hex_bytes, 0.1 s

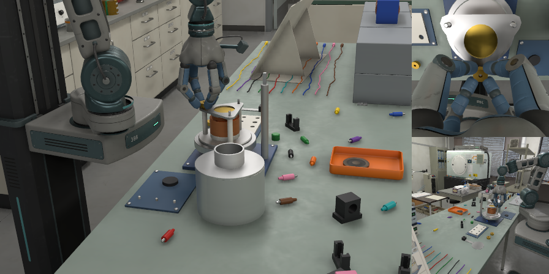R -22 419 1231, -1 100 0, -88 -1 -47, 19, tips 0 -19 156, 19 0 156, 0 19 157, -19 0 156. Base. Camera 567, -2 39 92, 100 4 0

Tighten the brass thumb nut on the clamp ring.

80080080080680081CE328007D880E84180081B80084E81A7BD80081B800800800
